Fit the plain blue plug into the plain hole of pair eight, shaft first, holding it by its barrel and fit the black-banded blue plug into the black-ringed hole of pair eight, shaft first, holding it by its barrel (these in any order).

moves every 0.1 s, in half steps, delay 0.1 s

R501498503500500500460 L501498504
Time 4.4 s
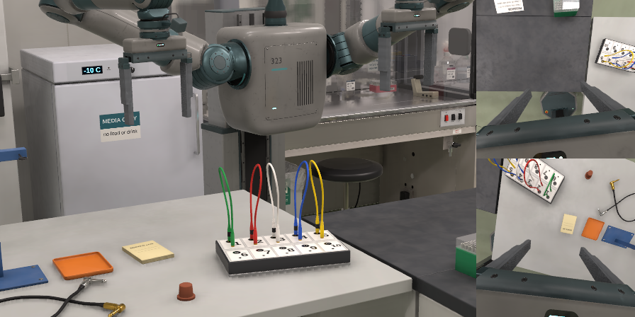C513 R454576670500600500417500444128e395511732 L593565699500600500417500444128e636513771

R515496493500502500460
R535496478502504501460
R561494458502508501460
R583496444502510501460
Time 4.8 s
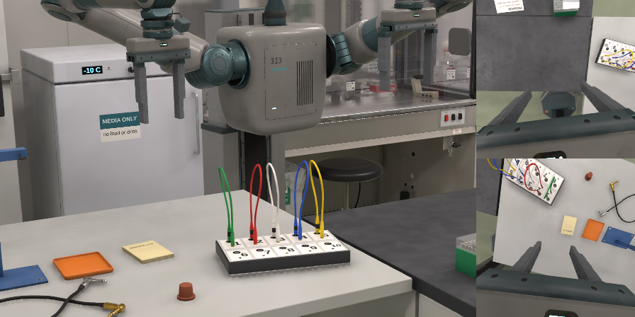C513 R456576669500600501417500445074e397510730 L593565699500600500417500444128e636513771

R599498435502512501479
R606504431502512501500
R609508428502512501500
R609512428503512499500
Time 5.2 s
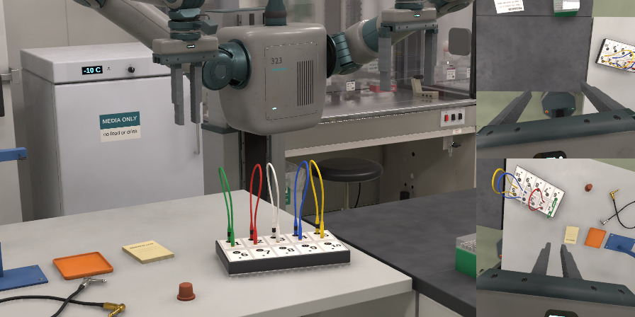C513 R473576657498600503413500451026e413501719 L593565699500600500417500444128e636513771

R609516428503512499500
R609522430503514499500 L499498502
R610528432500514500500e619516425
R609534434500512500500e610538421
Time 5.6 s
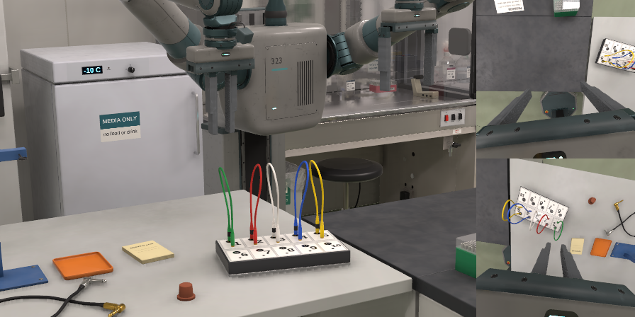C513 R490579644498600506409501457026e434497706 L593565699500600500417500444128e636513771

R608542438500512500500e604552424
R605548441502512501500e604562426
R602558448502514501500e604566432
R600568456502514501500 L501498504
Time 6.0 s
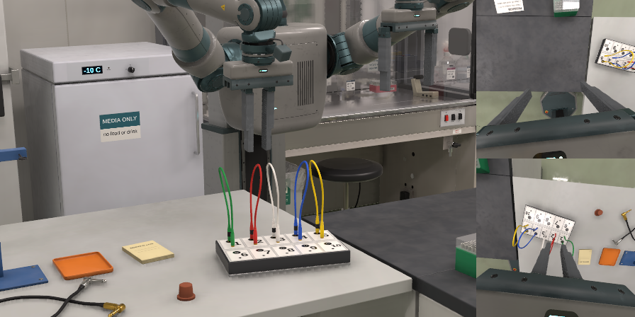C513 R508587634497600508407500464026e452504693 L593565699500600500417500444128e636513771

R594580467502514501500
R587592479500514500500
R573602496500512500500
R556610515500512500500
